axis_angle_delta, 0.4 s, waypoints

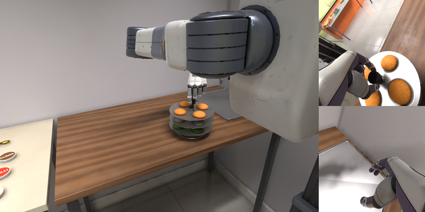R 589 -328 156, 0 0 -100, 17 -99 0, 66, tips 15 6 124, 24 87 126, 6 87 125, -10 40 66, -21 39 59. L 430 9 152, 0 -1 -100, 79 -61 1, 15, tips 14 -26 124, 22 -66 126, 7 -45 63, -10 -43 55, -22 -42 51. Base. Camera -208 463 484, 83 -38 -42, -43 -90 -3

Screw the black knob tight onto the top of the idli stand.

right position: 0.1 0.0 -0.1; rotation: 0.11 0.99 0.09 0.1; gripper: 6.6; thumb: 0.0 0.0 0.0; index: 0.0 0.0 0.0; middle: 0.0 0.1 0.0; ring: 0.0 0.0 0.0; little: 0.0 0.0 -0.1
left position: 0.1 0.1 -0.5; rotation: 0.03 0.00 -1.00 22.0; gripper: 0.1; thumb: 0.8 -2.9 -1.0; index: -0.1 3.1 -1.3; middle: 0.0 0.0 0.0; ring: 0.0 0.1 0.0; little: 0.0 0.0 0.0
base: 0.0 0.0 0.0
